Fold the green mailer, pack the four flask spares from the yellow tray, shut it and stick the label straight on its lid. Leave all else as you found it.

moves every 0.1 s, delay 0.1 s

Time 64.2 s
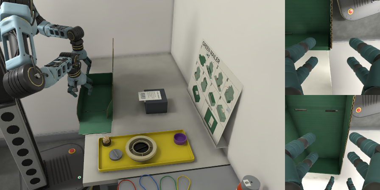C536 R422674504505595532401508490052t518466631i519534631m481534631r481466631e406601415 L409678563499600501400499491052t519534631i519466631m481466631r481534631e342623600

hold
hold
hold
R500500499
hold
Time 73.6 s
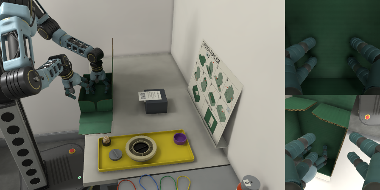C536 R418675506520592533407528477052t518466631i519534631m481534631r481466631e403603415 L434702548500600500400500491053t519535631i519466631m481465631r481534631e369622578

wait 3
R501501501
hold
hold
Lm500502501
hold
Lt499499501
R499501497500500499500t500494500i500506500m500506500r500494500
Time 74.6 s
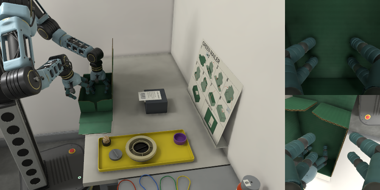C536 R418676506520592533407528477052t518466631i519534631m481534631r481466631e403603415 L434702548500600500400500491053t519535631i519466631m481466631r481534631e369622578

R490505482499503494500t500482500i500518500m500518500r500482500 Lm500501500
R480509465498505488500t500482500i500519500m500518500r500482500 Lt499498500i500500499
R473512453497507484500m500514500e469478478
R471514451497508482500
R473524457496509481500
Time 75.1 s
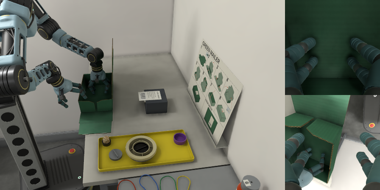C536 R412679493535589529410541482088t518448631i519552632m481552631r481449632e397598410 L434702548500600500400500491052t518534631i519466631m481466631r481534631e369622578

R476536466496510479500
R481548478496510479500r500499500
R485555488496509479500
R488558494495509480500
R491559497495509481500 Lt500499500
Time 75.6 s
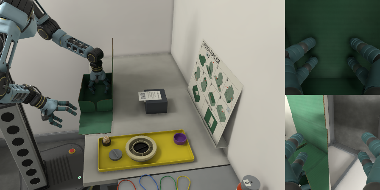C536 R404698481565574517426567492090t518447631i519553631m481553631r481447631e378603414 L434702548500600500400500491052t518534631i519466630m481466631r481534631e369622578

R492556498496508484500
R495552498497506487500
R498545499498503493500
R503537499
R515524500 Lr500501500
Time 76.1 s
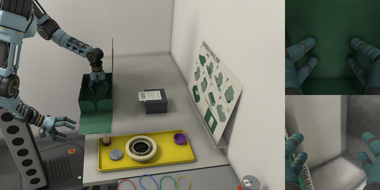C536 R402720480581558508442582496090t518447631i519553631m481553631r481447631e370620441 L434702548500600500400500491052t518534631i519466630m481466631r481534631e369622578

R525511501
R530500502
R528493502500500501500
R518485501501500500500
R508478502503500500500 Li500500501r500501501
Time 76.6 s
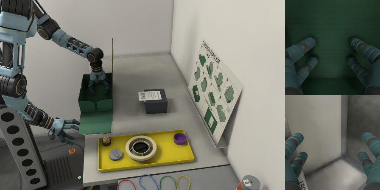C536 R412723480580559507441581495090t518447631i519553631m481553631r481447631e375623444 L434702548500600500400500491052t518534631i519466630m481466631r481534631e369622578

R502473504506500502500
R500472507510500504500
R500471511515500506500r500497499
R500472515518499507500r500496499 Lt500500501
R501474517520498507500r500494498 Lr500502501
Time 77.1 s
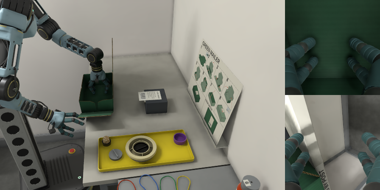C536 R413711483577562516437577507090t518447631i519553631m481553631r481451632e375617431 L434702548500600500400500491051t519533631i519465631m481467631r481534631e369622578

R501478519521498507500t500501500m500499500r500497499 Lt500501501
R502480519521498507500t500505501i500494501m500493501r500504500
R503480518521497507500t500510501i500487501m500486501r500513501 Lt500502501i500501500
R504479517521497507500t500516500i500476500m500476500r500523499
R506477516521497506500t500516500i500477499m500477499r500522499 Lt500502500
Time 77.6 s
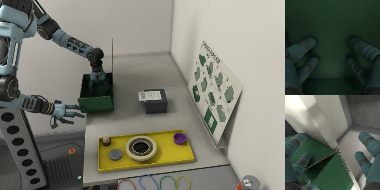C536 R413701491569561538428564527076t518454632i519546632m481545632r481457632e380611422 L434702548500600500400500491051t519533631i519466631m481467631r481534631e369622578

R506477515521497506500t500495500i500507499m500508499r500489499 Lm500499500
R507477514520497504500t500493500i500510499m500511499r500485499 Lt500502500
R508477514516501499500t500490499i500515499m500515499r500477498
R510479514512505495500t500497499i500505499m500506499
R509483516507506494500r500491498 Lm500498500
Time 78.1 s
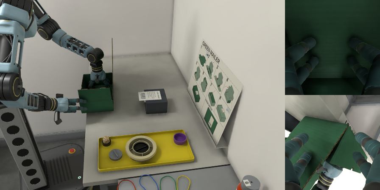C536 R416691498565551556424549543074t518454631i519545631m481544631r481452631e387606416 L434702548500600500400500491051t519534631i519466631m481467631r481534631e369622578

R507488519502505495500t500504500i500497500m500497500r500502500 Lt500502500
R505493520497502497500t500503500i500495500m500495500r500507501 Lt500503500
R504497520493500500500t500506500i500491500m500490500r500513502 Lm500497500
R503502515488496503500t500506500i500490500m500490500r500513501
R503505511484493506500t500506500i500491500m500491500r500512501
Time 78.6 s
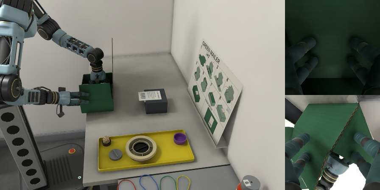C536 R419687505570548552429553546066t518458631i519540631m481540631r481453631e384609420 L434702548500600500400500491053t519535631i519466631m481466631r481534631e369622578

R503508506482491508500 Lm500500501
R504509503482491510500 Lt500502501m500501500
R503508501481492511500
R503507501481493511500 Lr500503501
R502507501480493511500 Lm500502500
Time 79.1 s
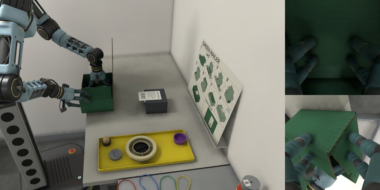C536 R419689506558569544419553524056t519461631i519533631m481533631r481460631e385609419 L434702548500600500400500491053t519534631i519465631m481465631r481534631e369622578

R501506501481494511500
R500505501486495509500
Rt500510500i500493499m500493499r500511499
Rt500511499i500491498m500491498r500512498 Lt500501500
Rt500512499i500491498m500491498r500514498
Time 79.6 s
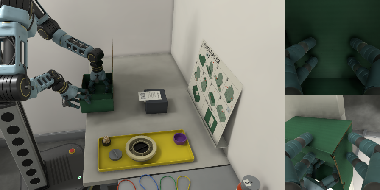C536 R420691505547582531412547508052t519462631i519530631m481530631r481462631e391611421 L434702548499600500400499491053t519535631i519466631m481466631r481534631e369622578

Rt499509499i500495499m500494499r500511499
Ri500497500r500509500
R499503502499499502500t499506500i500500501m500498500r500505500
R499504501494498506500t499505500i500501500m500499500r500504500
R499505500489497510500t499504500i500502500m500500501r500503500 Lt500500501
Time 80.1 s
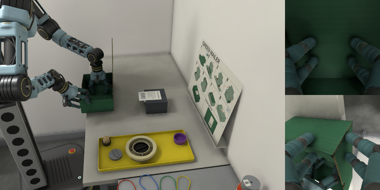C536 R420691505546583531412547507047t520464631i519528631m481529630r481465631e392611421 L434702548500600500400500491053t519535631i519466631m481466631r481534631e369622578

R499507500485497513500m500501500r500503500
R499509500484497515500t499501500i500506500m500505500r500502500
R499512499484497516500t499500500m500506500
R500513499484497516500 Lt500499500r500503500
R500514498484498515500
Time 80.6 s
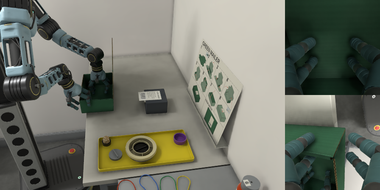C536 R419693504529595513405530496052t519465631i519533630m481533631r481463630e397614425 L434702548499600500400499491053t519535631i519466631m481466631r481534631e369622578

R501513496484499513500
R501508495483500510500
R501501494481501506500r500501500
R501499492478501503500i500501500 Lm500502501
R501497491476501502500t500499500r500502501
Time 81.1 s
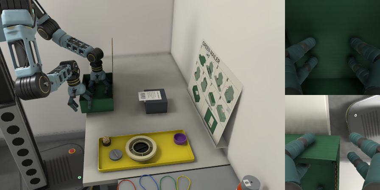C536 R419696503516598491402515490052t519466631i519534630m481534631r481462630e401619435 L434702548500600499400500491053t519535631i519466631m481465631r481534631e369622578

R501496492476501500500 Lr500503501
R501496494477501499500
R501501496486501499500
R500506497496501500500 Lt500498500
R500510497504501501500 Li500499500
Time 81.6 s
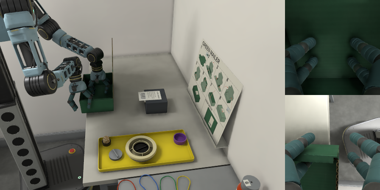C536 R419694501516592464402512486053t519465631i519534630m481534631r481463631e402624447 L434702548500600500400500491053t519535631i519466631m481466631r481535631e368622578

R500512497507501501500
R500510498506501501500
L497507502
L497502502
R500503499499500501500 L498497502t500498500m500502500e498499506
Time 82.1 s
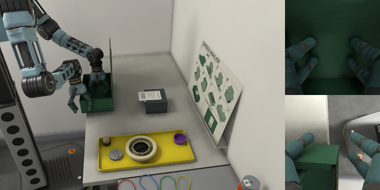C536 R419697500516595472402513488054t519464631i519534630m481534631r481463631e402623444 L434702548500600500400500491053t519534631i519466631m481466631r481534631e368622578

L498496502e505496513
L499496500t500501500m500501500r500501500e512491521
Lt500501500m500499500r500499500e518487524
Lr500498500e521484523
Le522482521
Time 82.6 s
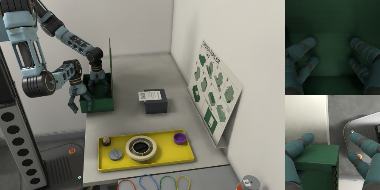C536 R419697500516595472402513488054t519464631i519534630m481534631r481464631e402623443 L434701548500600500400500491052t519534631i519466631m481467632r481536632e371620584

L499488498t500495500i500505500m500505499r500495499e519483520
L499467492r500495499e513486519
L501452482498500500500t500495500i500505500m500505500r500495500e509489514
L505449471495500499500t500495500i500505500m500505500r500495500
L509458459490500497500t500495500i500505500m500505500r500495500
